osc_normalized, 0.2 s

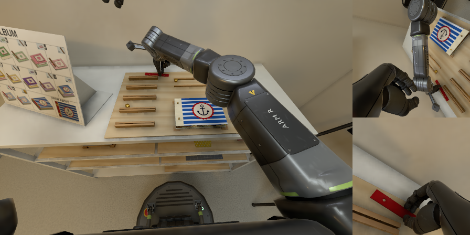R 713 49 884, 0 0 -100, 99 -14 0, 9, tips 15 34 124, 24 58 126, 7 57 126, -10 40 66, -22 39 60. L 507 118 1209, 55 15 -82, -4 99 16, 10, tips 15 -35 124, 21 -59 126, 4 -59 125, -12 -60 122, -28 -62 109. Base. Head -3 47. Camera 142 -3 1270, 57 -4 -82, -5 -100 1

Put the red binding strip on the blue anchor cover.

[0.000, 0.000, 0.000, 0.000, 0.000, 0.000, 1.00, 0.000, 0.014, 0.007, 0.001, -0.031, 0.002, 0.001, -0.020, 0.002, 0.000, 0.000, 0.000, 0.000, 0.000, 0.000, 0.000, 0.000, 0.000, 0.000, 0.000, 0.000, 0.80, 0.000, 0.000, 0.000, 0.000, 0.000, 0.000, 0.000, 0.000, 0.000, 0.000, 0.000, 0.000, 0.000, 0.000, 0.000, 0.000, 0.000, 0.000, 0.000, 0.000]
